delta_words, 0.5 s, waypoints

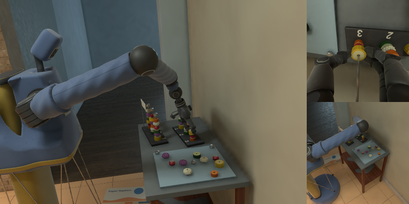R 172 651 1401, 32 95 6, -23 1 97, 34, tips 0 -29 176, 15 28 177, -15 28 178. Base. Camera 736, -3 31 95, 100 9 0

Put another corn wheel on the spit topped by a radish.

R right 0 tipaway 0 open 13t500493500i500505500m500507499
